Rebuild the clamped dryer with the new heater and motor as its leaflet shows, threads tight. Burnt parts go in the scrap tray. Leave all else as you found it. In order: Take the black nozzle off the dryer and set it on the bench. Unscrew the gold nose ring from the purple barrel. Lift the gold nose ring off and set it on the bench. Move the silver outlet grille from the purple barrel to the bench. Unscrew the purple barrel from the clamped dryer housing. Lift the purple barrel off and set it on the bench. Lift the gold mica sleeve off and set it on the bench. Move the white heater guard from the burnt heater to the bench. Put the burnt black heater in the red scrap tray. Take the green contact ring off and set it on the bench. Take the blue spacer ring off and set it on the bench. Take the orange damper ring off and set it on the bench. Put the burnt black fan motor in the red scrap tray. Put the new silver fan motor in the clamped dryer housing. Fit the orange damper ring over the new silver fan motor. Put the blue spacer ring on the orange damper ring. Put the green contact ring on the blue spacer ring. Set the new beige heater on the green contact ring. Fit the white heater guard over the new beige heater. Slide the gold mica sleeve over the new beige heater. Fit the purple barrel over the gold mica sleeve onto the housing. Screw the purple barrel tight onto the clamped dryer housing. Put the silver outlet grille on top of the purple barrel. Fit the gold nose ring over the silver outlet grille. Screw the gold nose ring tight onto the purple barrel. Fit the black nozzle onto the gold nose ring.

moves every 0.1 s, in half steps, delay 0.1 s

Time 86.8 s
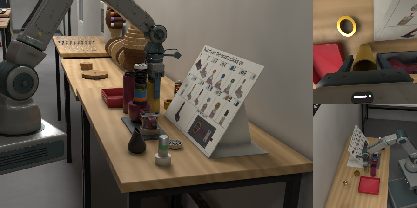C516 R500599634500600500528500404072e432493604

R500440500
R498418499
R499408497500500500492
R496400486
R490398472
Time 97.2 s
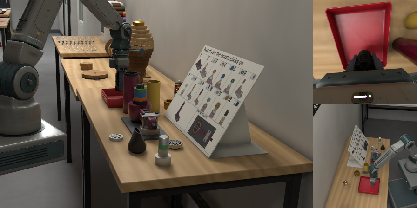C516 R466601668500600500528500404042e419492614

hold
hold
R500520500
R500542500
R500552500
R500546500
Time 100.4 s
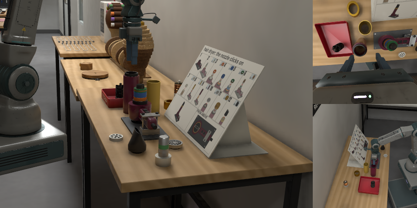C516 R480566627500600501529501404066e408480584

R534526403
R528542418
R519560440
R512564465
R505560487
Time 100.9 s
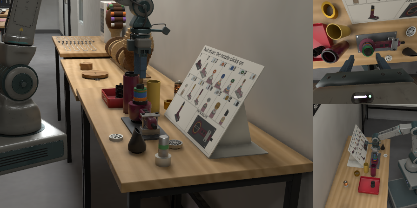C516 R488575604500600500528500404066e411480581

R501544498
R499524502
hold
hold
R500500500500500500472
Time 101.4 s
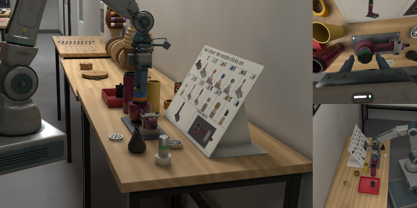C516 R489585602500600500528500404066e415482584

hold
hold
hold
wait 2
R500474500
R500448500
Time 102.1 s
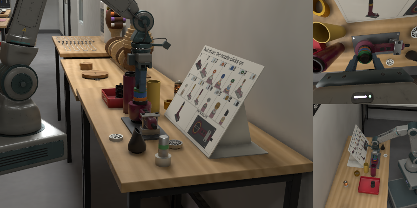C516 R489585602500600500528500404044e415482584

R496438503
R490446506
R473468520
R453492532
R436516543
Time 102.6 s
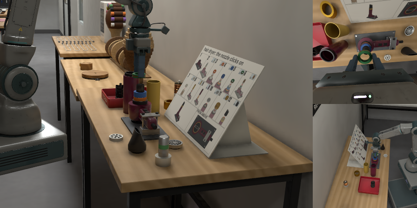C516 R486572604501600500528500404044e409480580

R428534550
R428548550
R429556548
R432560545
R436564543
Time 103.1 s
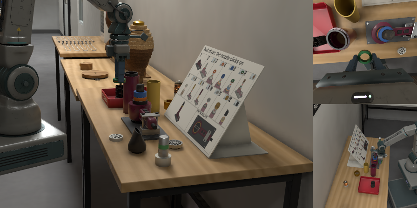C516 R468582617501600500528500404044e402478578

R442570541
R446574537
R454580530
R464580524
R479568514
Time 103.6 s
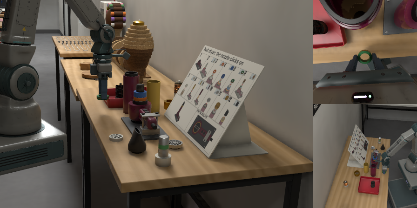C516 R451604628500600500528500404044e408481590

R490552506
R497532501
R500516500
R500506500
hold
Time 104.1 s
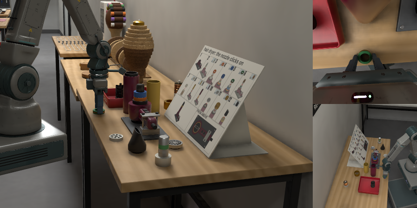C516 R449615629500600500528500404044e412483595

hold
R502500501500500500521
hold
hold
hold
R501486498
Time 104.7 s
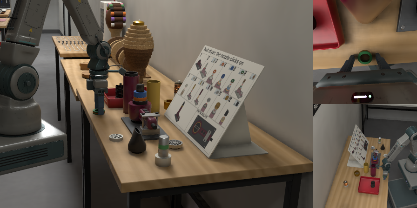C516 R450615629500600500528500404065e413483596

R501458498
R507432495
R518416487
R533412477
R544416469
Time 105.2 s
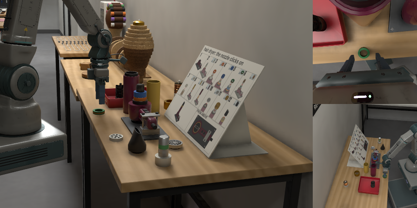C516 R451602628500600500528500404065e406480586

R554424463
R563432459
R568440453
R572448450
R578458449
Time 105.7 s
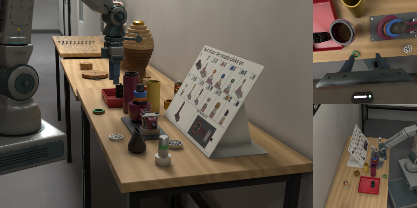C516 R467581617500600501528500404065e402478577

R580470448
R575486449
R561504458
R541528470
R522552485
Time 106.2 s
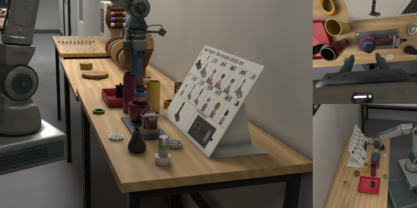C516 R487576603500600500528500404065e412480581

R507560495
R502554501
R499540502
R500522500
R498508499e502500510
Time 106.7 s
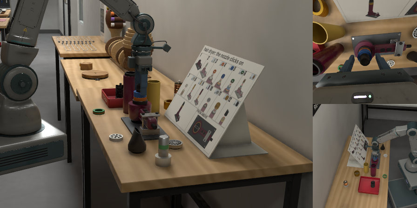C516 R489588602500600500528500404065e417482585

hold
R499500502
hold
R500500500500500500473
hold
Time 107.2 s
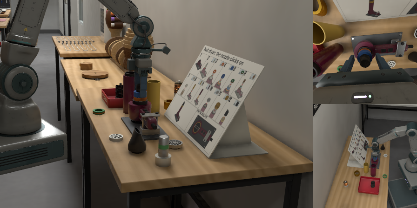C516 R489590602500600500528500404060e417482586

hold
hold
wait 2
R501470498
R501440498
R500426500
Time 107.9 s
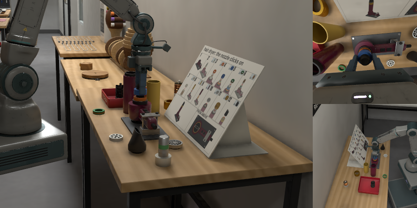C516 R489585602501600500528500404044e416482585

R496430498
R483448484
R467470469
R449504452
R438534442
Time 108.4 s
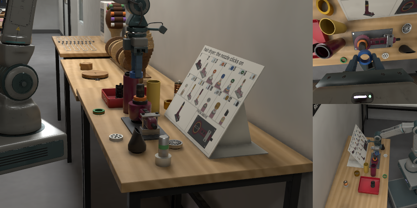C516 R482573596501600500528500404044e404478575

R440560443
R449578452
R462590466
R471598473
R482602483
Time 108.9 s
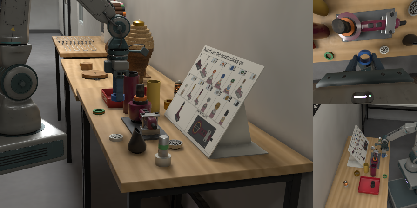C516 R471591585500600500528500404044e401478572

R490598490
R496580495
R498558499
R500534500
R500518500
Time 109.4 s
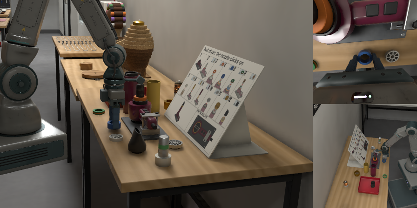C516 R469614583500600500528500404044e419482583

hold
hold
hold
R500500500500500500521
hold
hold
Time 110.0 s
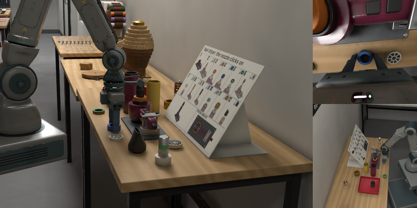C516 R469615583501600500528500404065e420482583

hold
R500484500
R500456500
R503430504
R506410506
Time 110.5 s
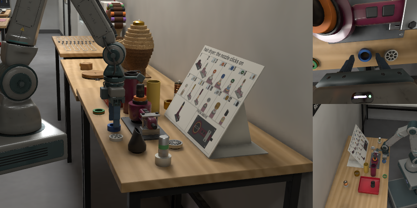C516 R469608583501600500528500404065e416481581

R514402512
R522402519
R534408530
R545418542
R556436553
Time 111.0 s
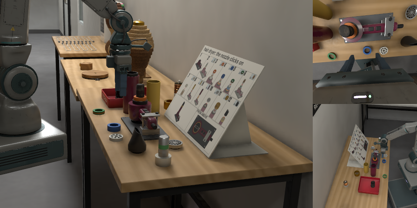C516 R474583588501600500528500404065e401478572

R564458562
R560486557
R545514542
R526540523
R510562510
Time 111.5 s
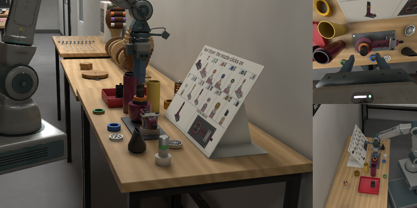C516 R488578601500600500528500404065e411480581

R503570504
R500562500
R498542499
R498520499
R500508500
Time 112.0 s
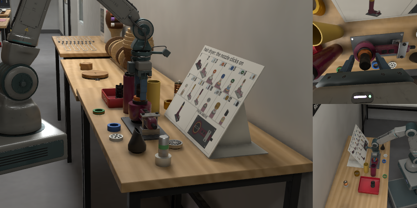C516 R489592602500600500528500404065e419483587

hold
hold
R500498500500500500473
hold
hold
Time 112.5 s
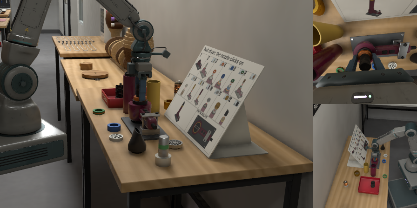C516 R489593602500600500528500404044e419483587

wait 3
R500470500
R500438500
R498420499
R497420501
R486434504
